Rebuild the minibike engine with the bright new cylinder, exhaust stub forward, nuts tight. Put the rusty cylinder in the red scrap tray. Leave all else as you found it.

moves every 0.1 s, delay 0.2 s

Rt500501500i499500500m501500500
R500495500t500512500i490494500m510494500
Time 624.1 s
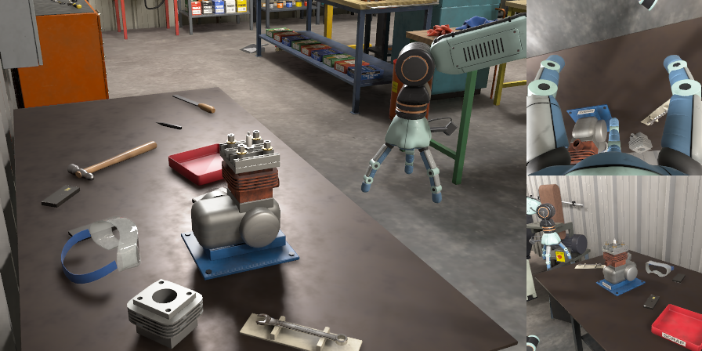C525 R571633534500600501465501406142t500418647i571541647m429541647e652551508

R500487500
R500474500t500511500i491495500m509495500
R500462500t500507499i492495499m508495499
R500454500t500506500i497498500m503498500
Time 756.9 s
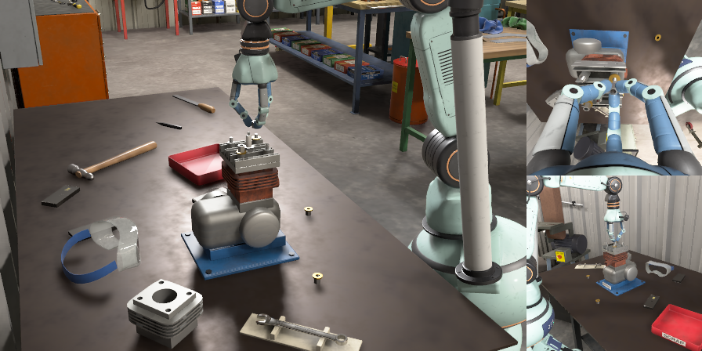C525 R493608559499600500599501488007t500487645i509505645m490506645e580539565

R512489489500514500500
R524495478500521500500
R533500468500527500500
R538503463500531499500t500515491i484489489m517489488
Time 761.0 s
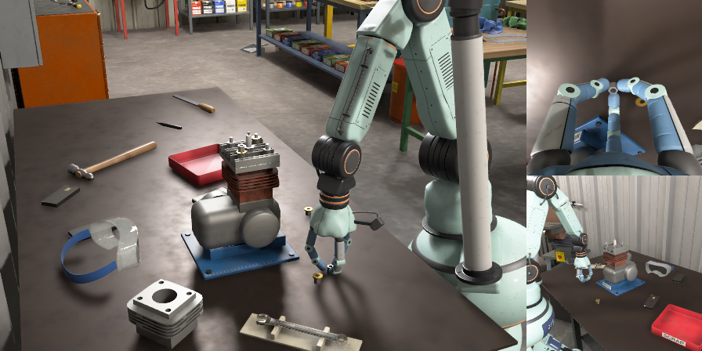C525 R533675520499600501429500430017t500482646i513507645m486508645e571542553

hold
hold
R500493500t500497500i503502501m497502501
R500485501
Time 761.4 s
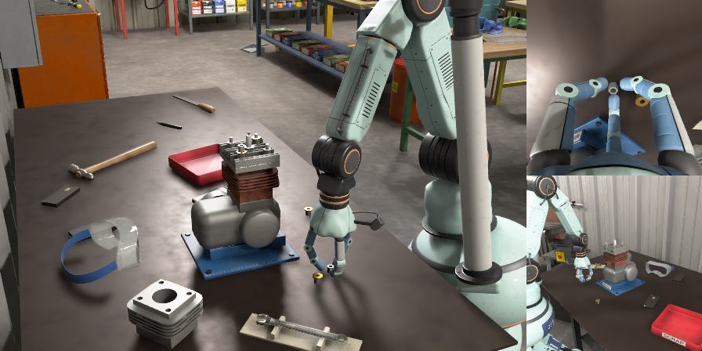C525 R533675520499600501429500430023t500480646i516509646m483509646e571542553

R498474503500499500500
R495463504m499501500
R493454506500498500500
R492450508
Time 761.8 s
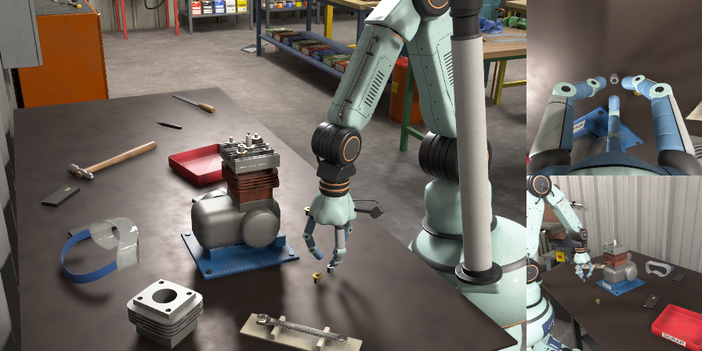C525 R532667521499600501429500429028t500478646i519511646m481511647e576540557

R492448509500498499500
R491446509500497499500
R491447508
R490446508501498500500
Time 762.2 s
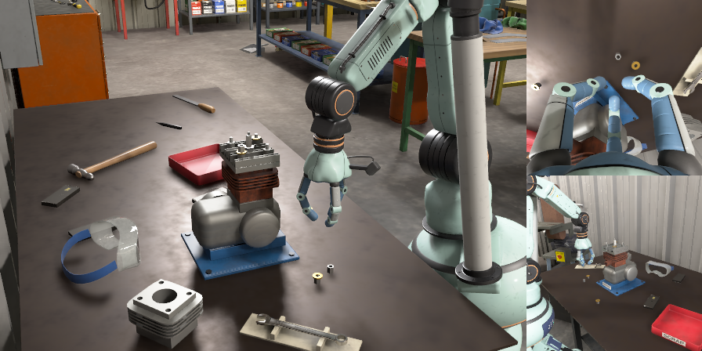C525 R529644524499600500432499427028t500478646i519511646m481511647e589537565

R490447509501497500500
R488448512
R481454518500498500500
R473461525500497500500
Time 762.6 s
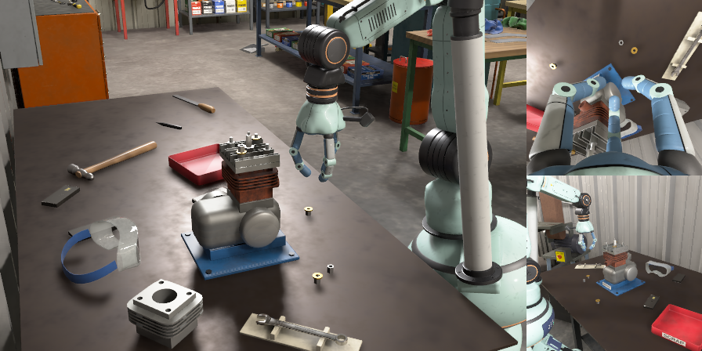C525 R525621528499600500434500425028t500478646i519511646m481511647e597536570

R466473531
R462483535501498500500
R460490538501497500500
R460494538
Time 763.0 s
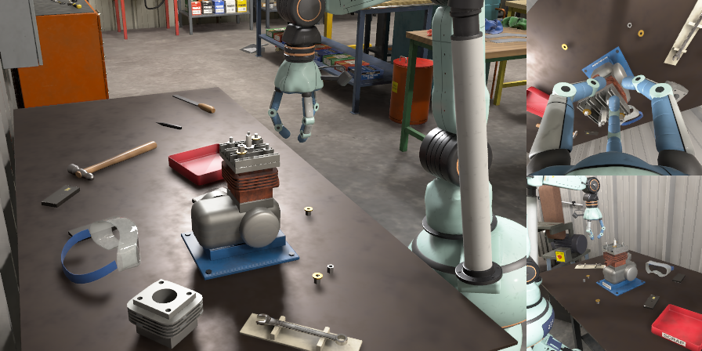C525 R513606540499600500437499423028t500478646i519511646m481511647e596536568

R462498536501498500500
R467503531501498501500
R481511518
R493516507501499501500
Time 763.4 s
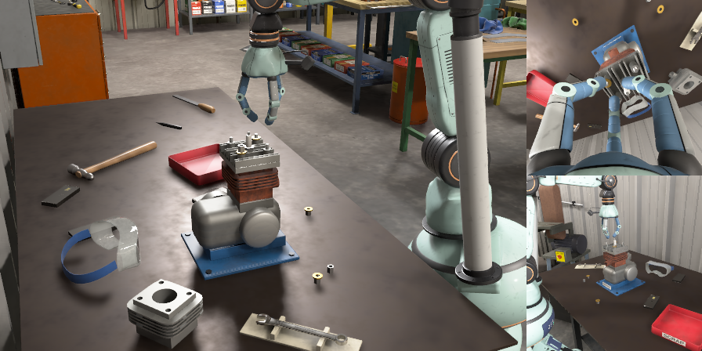C525 R497603556500600500440500420028t500478646i519511646m481511647e585538565

R499512501
hold
hold
hold
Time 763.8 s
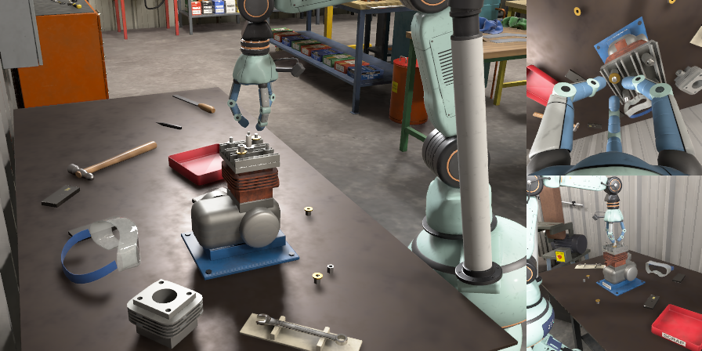C525 R493608559499600501441500419028t500478646i519511646m481511647e580539565

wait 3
R500505500
R500511500
R500515500
R500515500
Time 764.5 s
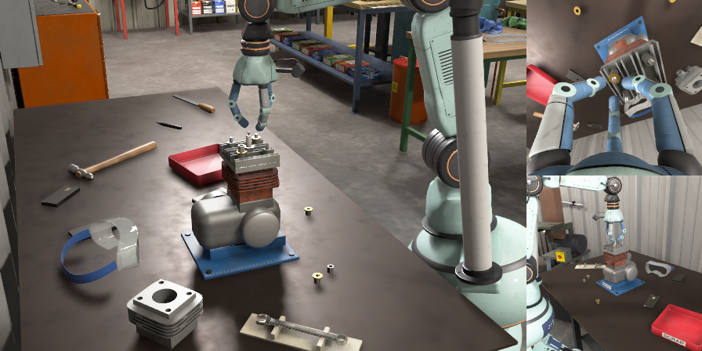C525 R493609559499600501441500420028t500478646i519511646m481511647e580539565

R500512500
R500509500
R500505500
R500502500
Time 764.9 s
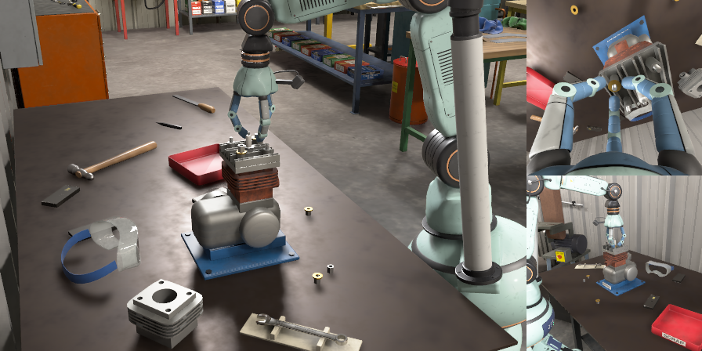C525 R493615559499600501441500419028t500478646i519511646m481511647e580539565

hold
Rt500504500i496498500m504497500
hold
Rt500504500i496498500m504497500
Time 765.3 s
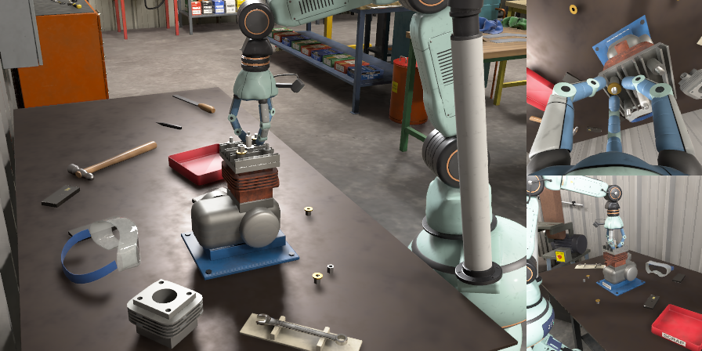C525 R493616559499600501441500419027t500478646i518511647m481511647e580539565

Rt500504500i496497500m505498500
Rt500504500i496497500m505498500
Rt500500501i500499500m505498500
Rt500502499i496498498m504498498
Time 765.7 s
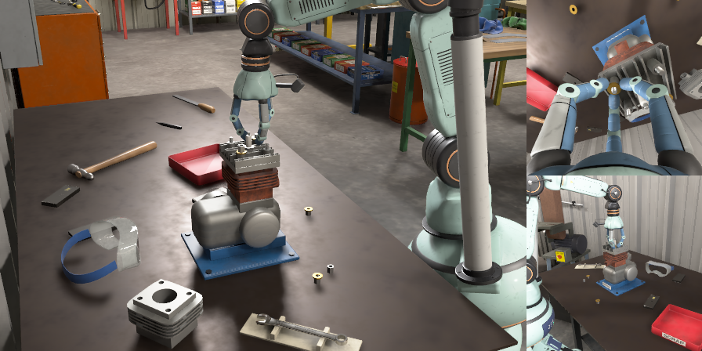C525 R493616559499600501441500419019t500482647i515509647m485508647e580539565

Rt500504498i494497497m505497497
Rt500504498m503498497
hold
Ri495498497
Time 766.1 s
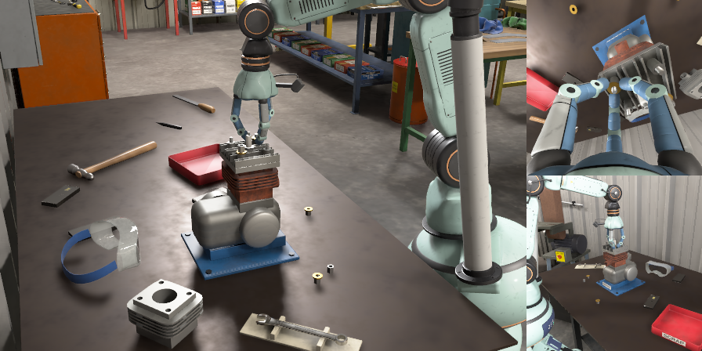C525 R493616559499600501441500419017t500483647i515508647m487508647e580539565

hold
hold
R500494500
R500487500
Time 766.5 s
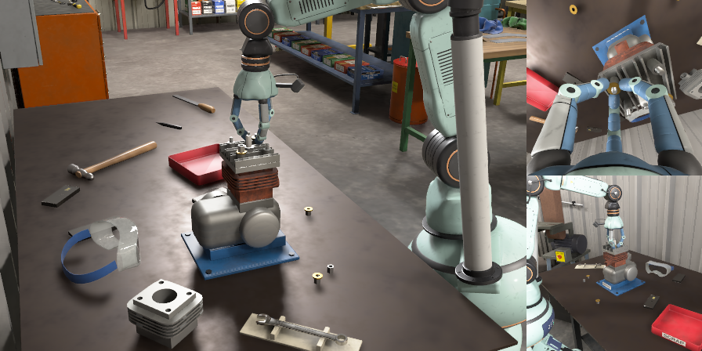C525 R493616559499600501441500419017t500483647i514509646m486508646e580539565

R501477499
R504472496i496497499
R517479484
R531489470500500499500
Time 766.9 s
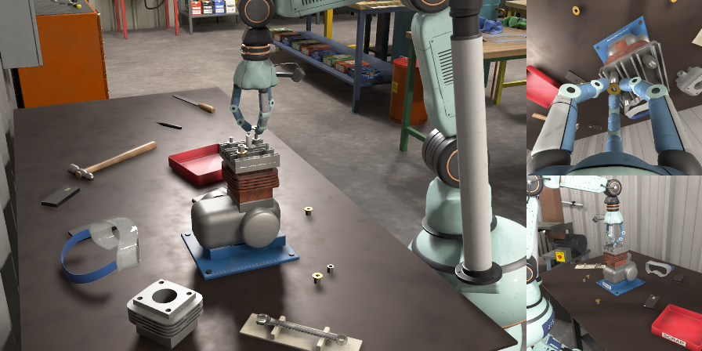C525 R494607559499600501441500420017t500483647i514509646m486508646e581538565

R539498463
R540504462
R539510463i495497497m504497498
R537515464t500504498
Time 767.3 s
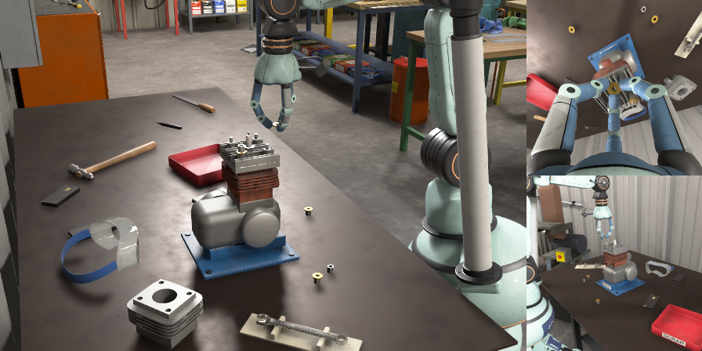C525 R507605546499600501441500420017t500483647i515508647m486508646e590537565

R533526467
R527537474
R520546481
R514550486
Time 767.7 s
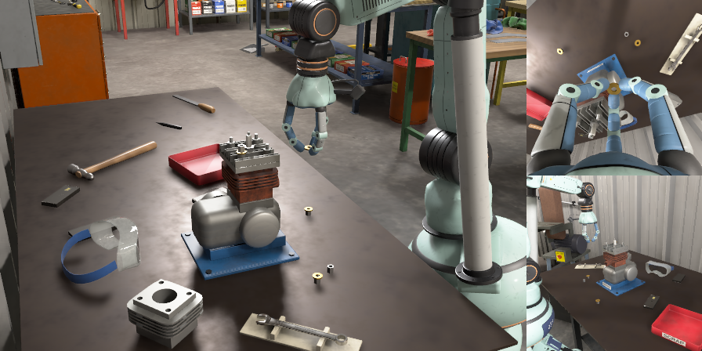C525 R522614531499600501441500420017t500483646i514508646m486507646e598536570

R511552489
R510552490
R510553490
R510552491500500500500
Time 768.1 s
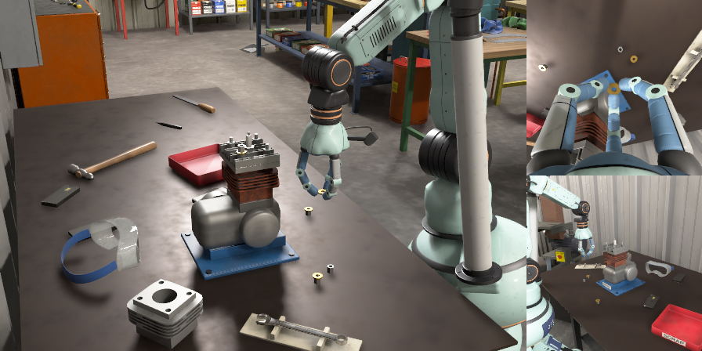C525 R528636525499600501441500419017t500483646i514508646m486507646e595536568

R509549492
R508545493
R505534496
R501522499
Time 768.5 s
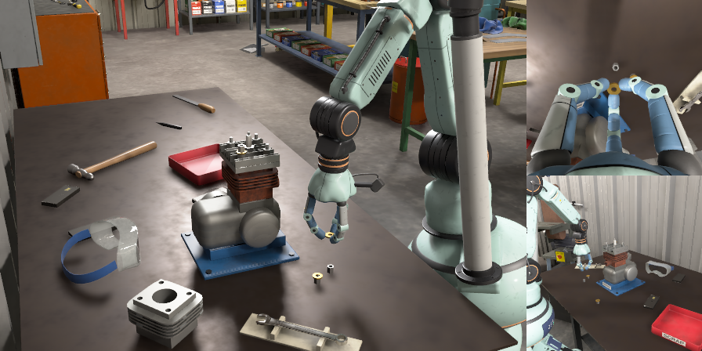C525 R532659521500600501441501419017t500483646i514508646m486507646e584538562

R500511500
hold
hold
hold
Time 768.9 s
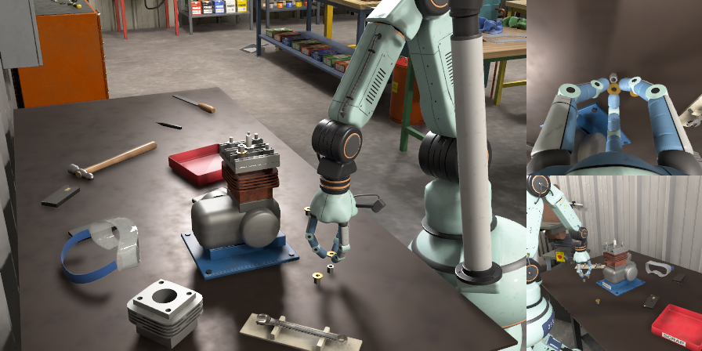C525 R533667520500600501441500419017t500483646i514508646m486507646e577540557

hold
Ri496496498m504499498
hold
hold
R499505500
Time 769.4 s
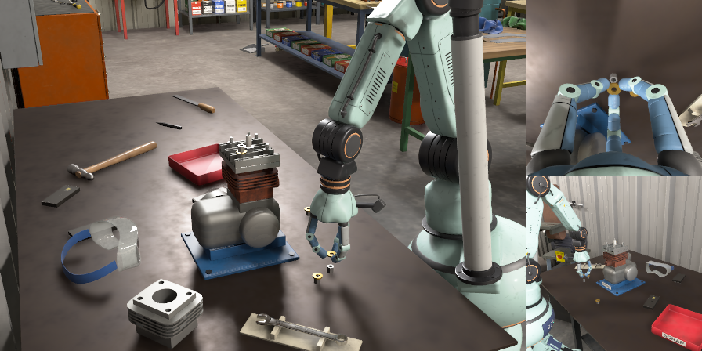C525 R533667520500600501441500419017t500483646i515508646m486508646e577540557

R499511501
R499514501
R499513501
R500510500
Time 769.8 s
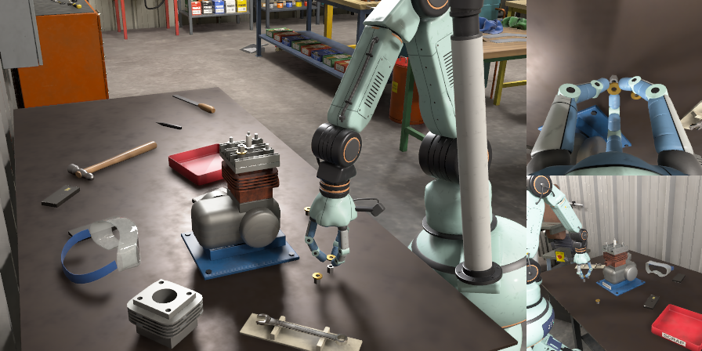C525 R533671520500600501441500419017t500483646i515508646m486508646e574541555

R500506500t500503498i496498498m502498499
R500503500t500501500i499499500m501499500
Rt500499500i501501500m499501500
Rt500497500i503501500m497502500
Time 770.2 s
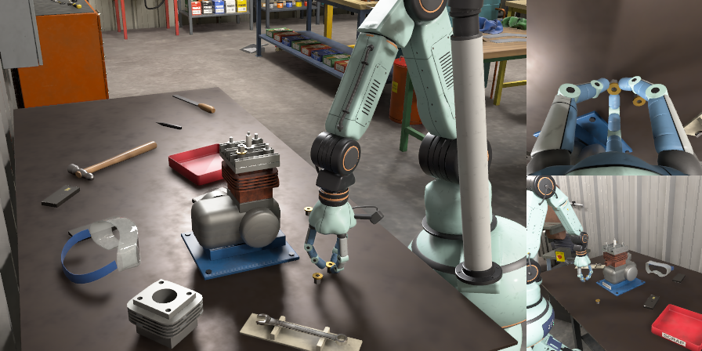C525 R532674520500600501441500419018t500483646i515508647m486508646e572542554

Rt500496500i504502500m496502500
Rm497502500
Rm498501500
Rt500499500i501501500m498501500
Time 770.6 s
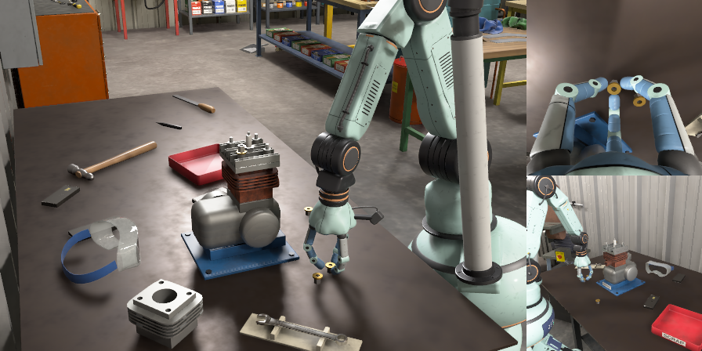C525 R532674521500600501441500419025t500479646i518510647m483510646e572542554

Rt500499500
hold
Ri500501500
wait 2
R500494500t500501500i497498499m502499500
R500487500500501500500t500504499i494497498m505497499
R499480500500507500500t500501500i498499499m501499500
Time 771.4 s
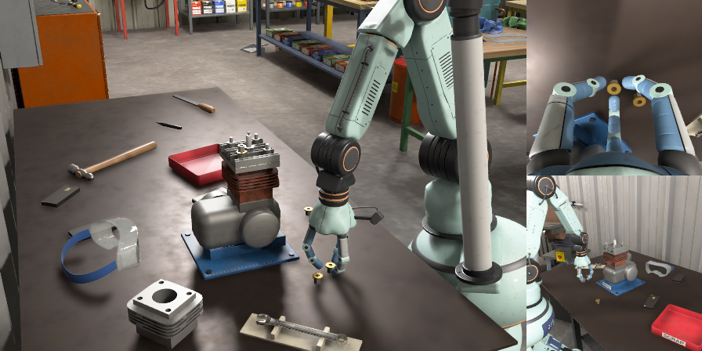C525 R532674521500600501441500419029t500478646i519511647m481511646e572541554

R497474501500514500500t500504499i496497498m504498498
R494467502500524500500t500501500i500499500m501500500
R491461503500533500500t500503499i497498499m504498499
R490455504500540500500t500499500i502502501m498501501
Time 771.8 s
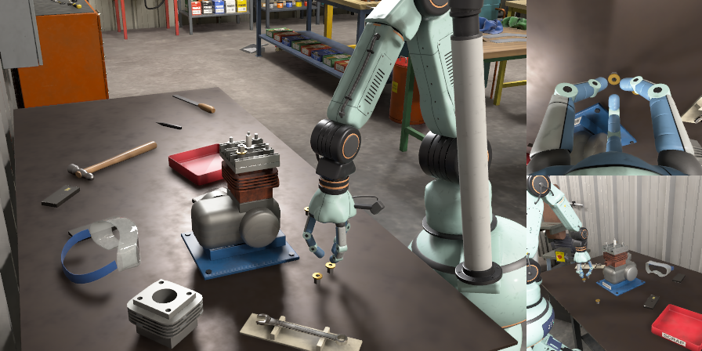C525 R532664521499600501429500429021t500481646i515509645m484509645e580539559

R489451504500543500500t500502499i498499499m502499499
R489448504500545500500t500498501i503502501m498501501
R489450504500545500500t500502499i498499499m503498499
R488448504501546500500i498499499
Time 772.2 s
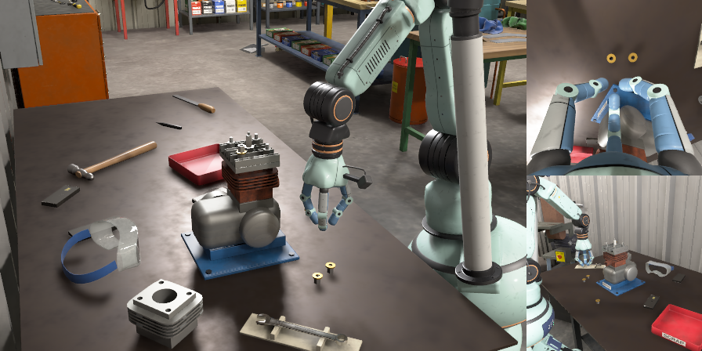C525 R527644523499600500402499482019t500482645i514508645m485509645e590537566

R488449504501546500500t500502499i497498499m503498499
R486450505500546500500t500501500
R482452507500548500500
R473461510500549500500
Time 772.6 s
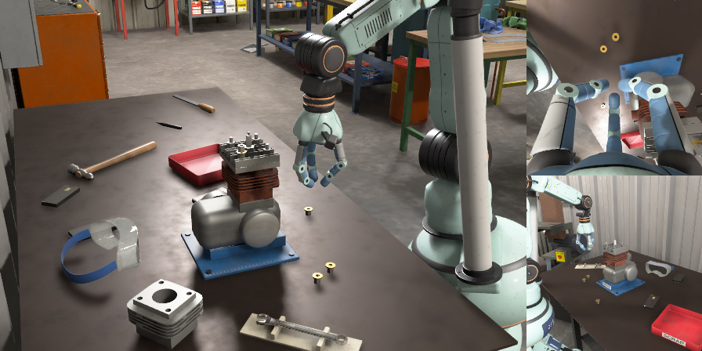C525 R522621524499600501413499549015t500483645i513507644m488507645e594536568

R462471513500551500500t500498502i504502503m496502502
R454482516501549500500i504502502
R451489518501546500500
R452492518500543500500
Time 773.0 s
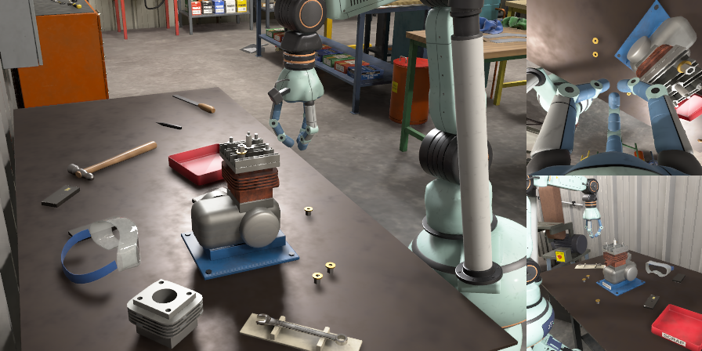C525 R509605530500600500470500595017t500482646i514508646m487508645e586537564

R456494516500541501500
R467502512501536501500
R480511507501530501500
R491513503501521501500
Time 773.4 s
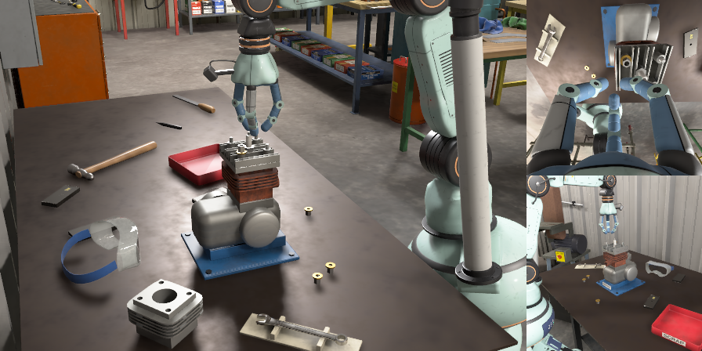C525 R490602537500600500533500594021t500481647i516509646m484509646e572541560

R498512501501512500500
R500507500500505500500
hold
R500500500
